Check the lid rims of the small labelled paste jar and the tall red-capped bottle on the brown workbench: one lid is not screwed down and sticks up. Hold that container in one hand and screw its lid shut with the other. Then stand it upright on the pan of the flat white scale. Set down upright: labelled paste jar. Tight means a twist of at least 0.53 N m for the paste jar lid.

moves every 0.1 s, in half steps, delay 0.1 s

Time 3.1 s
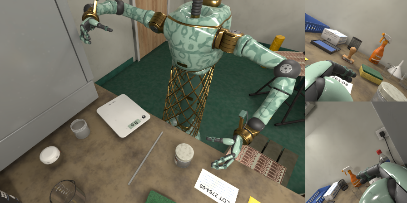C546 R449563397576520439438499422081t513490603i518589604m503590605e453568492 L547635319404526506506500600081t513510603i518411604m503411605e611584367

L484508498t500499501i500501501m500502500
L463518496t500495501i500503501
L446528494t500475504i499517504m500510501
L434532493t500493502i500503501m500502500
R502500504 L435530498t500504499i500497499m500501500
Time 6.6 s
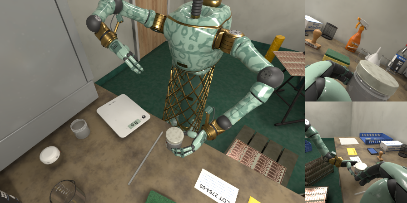C546 R481588388559578522531503405077t513495604i518584605m503584605e455555455 L517636329405526520520500598052t513493604i517428605m503428605e594585359

R509530470472470529500 L437496583500532500500e465506495
R511530471472468529500 L439498584500532500500
R511530471470468528500e509520462 L440496585502532501500
R510532472473470528500 L439496587500530500500
R507536476475470529500 L439496584500530500500
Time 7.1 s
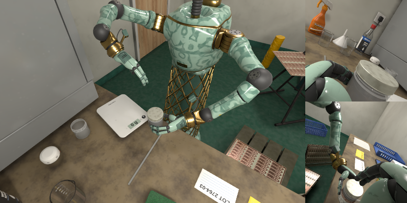C546 R483599377526596509563491423077t513495604i518584605m503584605e458557446 L498634354417526549551499586052t513493604i517428605m503428605e584585358

R509548484480470528500 L444496576500528500500
R506556495489474526500 L454498565500524500500
R504548501495482521500 L467498547499516502500
R503534502497488515500 L481496531499510502500
R504518505 L493496517500506500500
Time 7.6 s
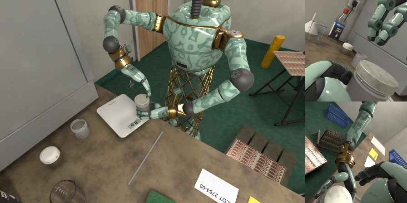C546 R483612373502600501580499440077t513495604i518584605m503584605e460560439 L485634372429526566568500573052t513493604i517428605m503428605e571586358

hold
hold
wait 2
Lt502466492
L499500504
R503500507
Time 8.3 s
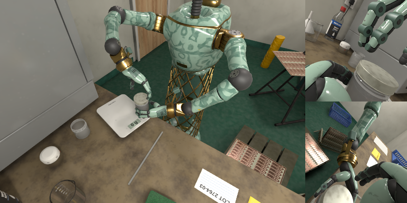C546 R484613373500600500581500442077t513495604i518584605m503584605e460561439 L485633373430526567569500572052t513493605i517428605m503428605e569586359

hold
hold
hold
R502510504 L502498504
R500522503
R499530504
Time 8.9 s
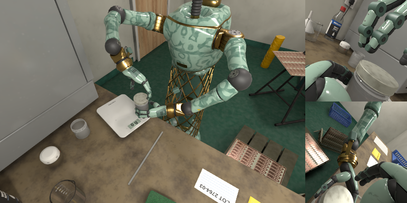C546 R484614374500600500581500442077t513495604i518584605m503584605e460561439 L485634373430526567569500572052t512493604i517428605m503428605e569586359

R499534504
R499530504
R500522503
R502510504
R502502504
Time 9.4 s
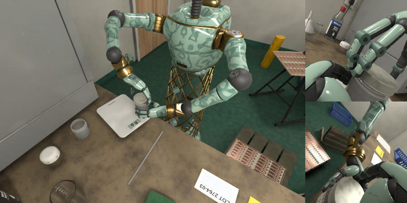C546 R483622374500600500581500442077t513495604i518584605m503584605e459565438 L484634373430526567569500572052t512493604i517428605m503428605e569586359

hold
hold
Rt500505500i500496500m500496500
Rt500512500i500488500m500488500
Rt500512500i500489500m500488500
Rt500511500i500489500m500488500
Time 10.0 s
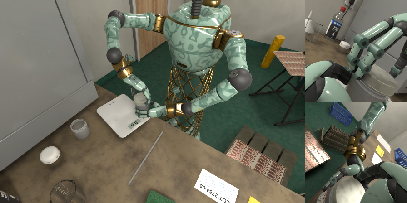C546 R483622374500600500581500441061t513502605i518576606m503576605e459565438 L485634373430526567569500572052t512493604i517428605m503428605e569586359

Rt500505500i500498500m500499500
Rt501519499i500490500m500496499
Rt502531496i499482499m500492499
Rt502535494i499478498m500489498
Rt502535493i499476497m501487498
Re495522497
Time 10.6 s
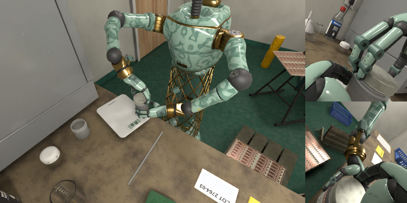C546 R483622374500600500581500442057t513505605i518575605m503575605e459565438 L485634373430526567569500572052t512493604i517428605m503428605e569586359

Re490534500
Re491536499
Re493538495
R502500504500504500500e494532501 L502498504500498500500
R502500504500526500500e493506510 L502498504500490500500
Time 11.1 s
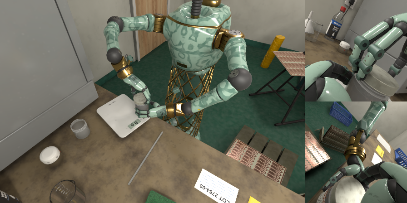C546 R483622374500600500581500442057t513505605i518575605m503574605e456572439 L485634373430526567569500572052t512493604i517428605m503428605e569586359

R502500504500548500500 L503498507499482502500
R502500504499570502500 L506496509500474503500
R503500502499582502500 L506498509502470501500
R503500502498576499500t505534493m500487498 L504498508500472500500
R502500501500568497500e540436484 L503498507498476499500
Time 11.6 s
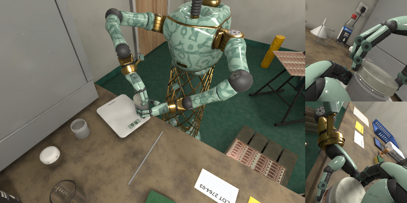C546 R483622374499600500543500410057t512505605i518575605m504574605e456562444 L485633373419525553554500584052t512492604i517428605m503427605e570587359

R502502501501568498500e541454480 L503500507500476500500
R503502502501574498500 L503500507500474500500
R502500501498574499500e531486473 L503500507500474500500
R502498501497558500500 L503498507500478500500
R500500503497540500500 L503498507500486500500
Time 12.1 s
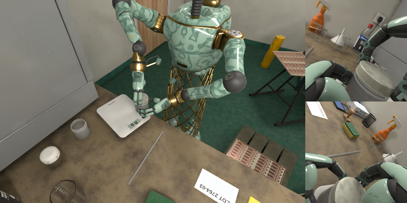C546 R483622374500600501477501403057t513505605i518574605m503574605e467549440 L485633373409526531532500595052t511492604i517428605m503427605e566589360

R500500503498532499500 L501500506500490500500
R502500501498532499500 L501500506500490500500
R500498500500532500500 L501498506500488500500
R500498503500534500500 L501498506500488500500
R500500503499554502500 L503500507500480500500
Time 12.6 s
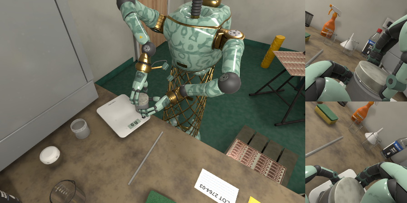C546 R483622374500600501446501416057t513504605i518574605m503573605e472548435 L485633374405526519520500598052t511492604i517428605m503427605e563592361

R500500503499574502500e540512457 L501500508499472502500
R502500501500562500500 L501500508502478501500t505466492m501515497
R502500501498542499500 L503500507502486501500
R500500503497532500500 L502498504500488500500
R498500503499530502500 L501498506500488500500
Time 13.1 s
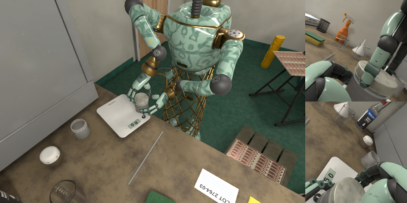C546 R484623374500600500412501453057t513504605i518574605m503573605e481549428 L485634374403526502502500600052t513492605i517428605m503427605e558596364

R498500503500530500500 L501498506499488502500
R499500502500532500500e505524482 L501498506499488502500
R499502502500540500500 L501498506500486500500
R500502503500544500500 L501500506500484500500
R500500503500530500500
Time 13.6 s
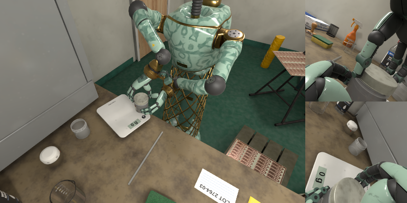C546 R483622374500600500402500479057t513504604i518574605m503573605e485553423 L485633374404526491491500600052t514492605i517428605m503427605e554599367

L502498504500496500500
hold
hold
Rt502527497i499483499m500492499
Rt501509500i500494500m500497500
Rt500499500i500501500m500501500 Lt501466492i500523496m501514497
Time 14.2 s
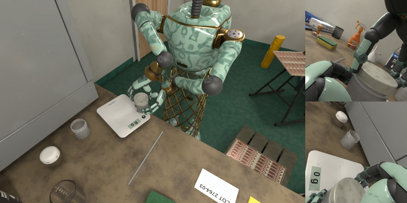C546 R483622374501600500400501496057t513504604i518574605m503573605e487554422 L485634374405526485484499599052t514492605i517428605m503428605e553600368

R500502503499496502500t500498500i500502500m500502500 L502498501499502502500
R500500503499480502500t500498500i500503500m500503500 L502498501499510502500
R500500503500462500500t500497500i500504500m500504500 L502498501500518500500
R499500504500446500500t500492500i500509500m500509500e468490521 L501498498500524500500
R499500504500434500500t500494500i500506500 L501498496499530502500
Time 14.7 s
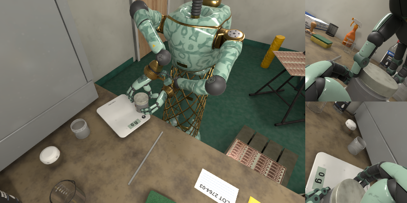C546 R483623374500600500403500476067t513499604i518579605m503578605e485552423 L485633374404526495494499600052t512493604i518428605m504428605e555599366

R500500503500430500500t500497500i500503500 L500500497498532499500
R500500503500430500500e454494534 L501500498498532499500
R500498503500428500500t500501500 L501498498500532500500
R502500504500428500500 L500498497500532500500
R499500504500430500500 L498498496500532500500
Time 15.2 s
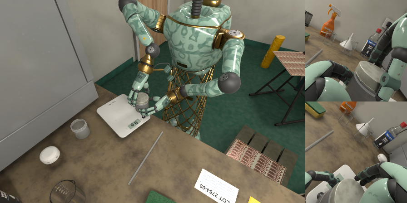C546 R483623374500600500441500420077t513494605i518584606m503584605e474549433 L485633374407526524525500597052t512493604i518429605m504428605e563591361

R499500504500430500500 L500500497500532500500
R500500503501430498500e462520527 L500500497500532500500e526494494
R502500504501428498500 L500498497500532500500
R500500503500430500500 L500498497500532500500
R502500501499434502500 L500498497500530500500
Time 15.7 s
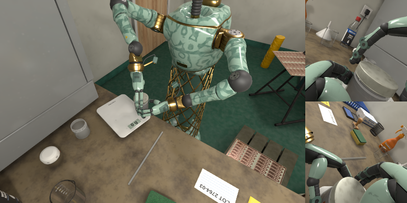C546 R483623374500600501505501400077t513495604i518584606m503584605e463552442 L485633373419526552554500584052t512493604i518429605m504428605e570588359

R503500502497442500500 L500500497500526500500
R501500506498452499500 L500500500500520500500t504466492i499522496
R501500506500470500500 L499498504500512500500
R504500505499488502500 L501498506
hold
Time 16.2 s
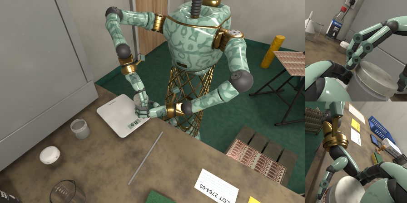C546 R483623374501600500545500411077t513495604i518584606m503584605e456563445 L484634373430526567569499572052t513493605i517429605m504428605e571587358

hold
hold
hold
R500502503t500507500i500494500m501493500
Rt500512500i500489500m501488500
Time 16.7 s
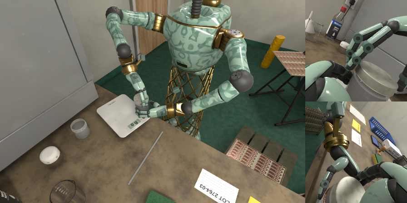C546 R483623374500600500546499411076t513495604i518583606m503584605e456563445 L485633373430526567569500572052t513493605i517429605m504428605e571587358

Rt500512500i500490500m500488500
Rt500511500i500502500m500488500
Rt500504500i499499500m500499500
Rt501517499i499489500m500496499
Rt501529496i499480499m500491498
